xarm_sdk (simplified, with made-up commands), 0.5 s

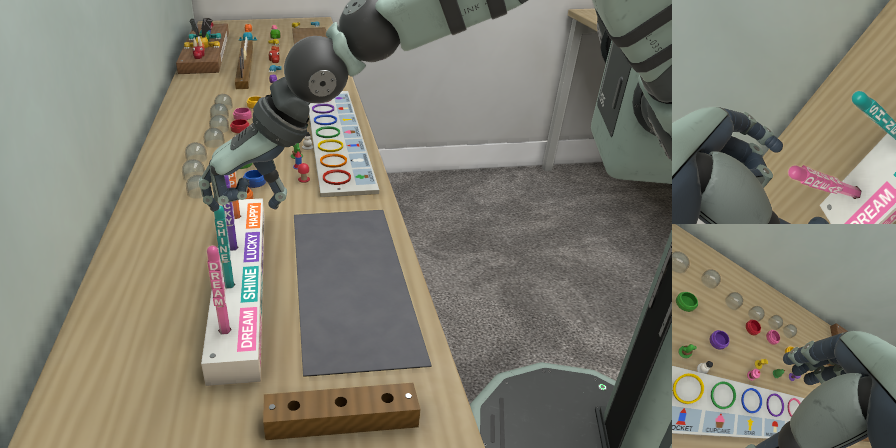R 546 -265 331, 0 0 -100, 97 -26 0, 81, tips 13 -10 103, 18 89 104, 3 90 105, -11 90 102. L 613 361 228, 0 -1 -100, -96 -27 0, 41, tips 13 -3 99, 13 -76 99, 5 -37 62, -8 -34 55. Base. Camera 361 940 600, 19 -82 -54, -98 -22 -1
right.set_servo_cartesian([545.9, -265.2, 330.6, -180.0, 0.1, 75.0])
right.set_gripper_position(850)
right.move_thumb(12.5, -10.3, 103.3)
right.move_index(17.8, 89.0, 104.3)
right.move_middle(3.3, 89.6, 105.3)
right.move_ring(-10.6, 89.9, 102.2)
left.set_servo_cartesian([613.4, 361.2, 227.5, 179.8, -0.4, -74.2])
left.set_gripper_position(437)
left.move_thumb(12.8, -2.6, 98.5)
left.move_index(12.8, -76.5, 99.3)
left.move_middle(5.3, -37.0, 62.1)
left.move_ring(-8.5, -33.8, 55.4)
base.move(0.0, 0.0, 0.0)

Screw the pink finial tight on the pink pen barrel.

right.set_servo_cartesian([545.8, -265.4, 330.6, -180.0, 0.1, 75.0])
left.set_servo_cartesian([601.2, 348.9, 235.1, 179.9, -0.1, -63.1])
left.move_thumb(12.5, -3.0, 98.2)
left.move_index(12.8, -76.4, 99.4)
left.move_middle(5.4, -37.0, 62.2)
left.move_ring(-8.5, -33.8, 55.5)
base.move(0.1, -0.1, 0.0)
